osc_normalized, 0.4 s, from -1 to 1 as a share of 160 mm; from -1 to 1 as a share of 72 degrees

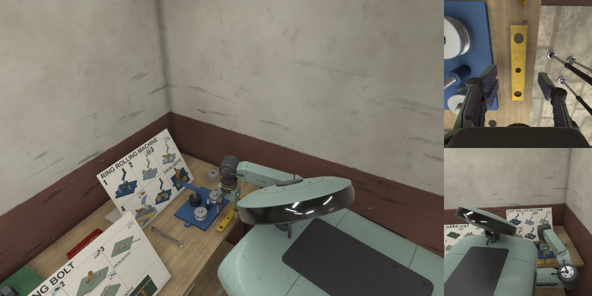R 522 -222 905, 1 -1 -100, -98 -20 0, 67. Base. Camera -46 448 1843, 55 -61 -57, -74 -67 0

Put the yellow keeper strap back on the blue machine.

[0.000, 0.002, -0.038, 0.000, 0.001, -0.004, -0.12, 0.000, 0.000, 0.000]
